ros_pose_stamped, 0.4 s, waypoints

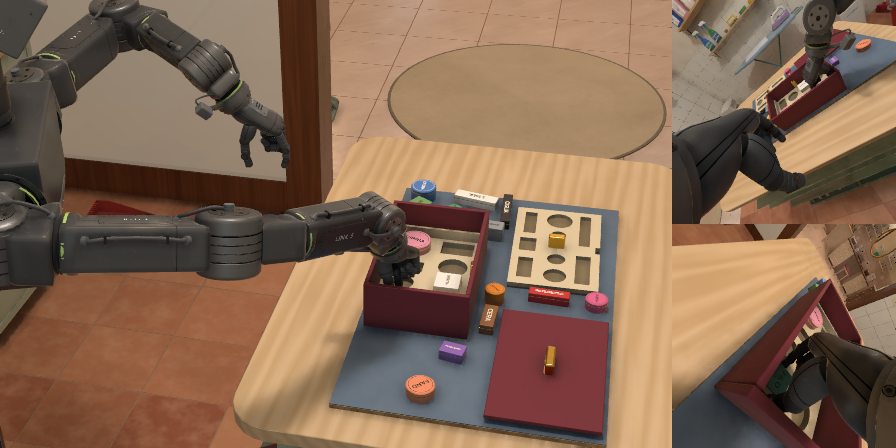R 659 -5 50, 12 -23 -97, 35 92 -18, 26, tips 12 12 105, 12 66 105, 6 36 59, -8 34 51, -18 33 46. L 464 199 212, 0 0 -100, -98 22 0, 32, tips 13 -8 104, 12 -70 106, 5 -37 62, -9 -34 55, -18 -33 50. Base. Camera 364 -1503 1180, 11 83 -54, 99 -14 -2
right_pose: {position: {x: 0.6586, y: -0.0046, z: 0.0504}, orientation: {x: 0.169, y: 0.977, z: -0.104, w: 0.082}}
right_gripper: {position: 0.0263}
right_thumb: {thumb_x: 0.0124, thumb_y: 0.0123, thumb_z: 0.1047}
right_index: {index_x: 0.0122, index_y: 0.0662, index_z: 0.1055}
right_middle: {middle_x: 0.0056, middle_y: 0.0362, middle_z: 0.0585}
right_ring: {ring_x: -0.0081, ring_y: 0.0337, ring_z: 0.0513}
right_little: {little_x: -0.0184, little_y: 0.0328, little_z: 0.0462}
left_pose: {position: {x: 0.4637, y: 0.1993, z: 0.2116}, orientation: {x: 0.625, y: -0.781, z: 0.001, w: 0.000}}
left_gripper: {position: 0.0324}
left_thumb: {thumb_x: 0.0127, thumb_y: -0.0085, thumb_z: 0.1045}
left_index: {index_x: 0.0121, index_y: -0.0702, index_z: 0.1058}
left_middle: {middle_x: 0.0053, middle_y: -0.0367, middle_z: 0.0620}
left_ring: {ring_x: -0.0087, ring_y: -0.0342, ring_z: 0.0554}
left_little: {little_x: -0.0176, little_y: -0.0332, little_z: 0.0497}
base: {forward: 0.0000, left: 0.0000, turn_left: 0.000}

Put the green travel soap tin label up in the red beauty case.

right_pose: {position: {x: 0.6589, y: -0.0042, z: 0.1189}, orientation: {x: 0.169, y: 0.977, z: -0.104, w: 0.082}}
right_gripper: {position: 0.0267}
right_thumb: {thumb_x: 0.0126, thumb_y: 0.0122, thumb_z: 0.1047}
right_index: {index_x: 0.0122, index_y: 0.0664, index_z: 0.1055}
right_middle: {middle_x: 0.0056, middle_y: 0.0361, middle_z: 0.0618}
right_ring: {ring_x: -0.0081, ring_y: 0.0338, ring_z: 0.0550}
right_little: {little_x: -0.0177, little_y: 0.0330, little_z: 0.0488}
left_pose: {position: {x: 0.4636, y: 0.1991, z: 0.2116}, orientation: {x: 0.625, y: -0.781, z: 0.001, w: 0.000}}
left_gripper: {position: 0.0323}
left_thumb: {thumb_x: 0.0125, thumb_y: -0.0079, thumb_z: 0.1045}
left_index: {index_x: 0.0120, index_y: -0.0701, index_z: 0.1058}
left_middle: {middle_x: 0.0053, middle_y: -0.0368, middle_z: 0.0618}
left_ring: {ring_x: -0.0088, ring_y: -0.0340, ring_z: 0.0545}
left_little: {little_x: -0.0173, little_y: -0.0332, little_z: 0.0499}
